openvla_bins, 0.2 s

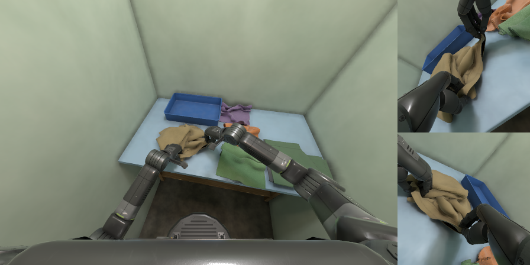R 58 53 733, -8 57 82, -60 -68 42, 0, tips 11 50 120, 21 52 124, 4 58 127, -12 50 122, -28 51 109. L -113 139 731, 2 57 82, -27 80 -54, 0, tips 16 -46 121, 20 -61 125, 4 -59 124, -13 -58 121, -28 -59 109. Base. Head 0 50. Camera 666, 0 -64 -77

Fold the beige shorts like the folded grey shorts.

128 128 128 128 128 128 0 128 128 128 128 128 128 128 128 128 128 128 128 128 128 128 128 128 128 128 128 128 0 128 128 128 128 129 128 128 128 128 128 129 128 128 128 128 128 128 128 128 128
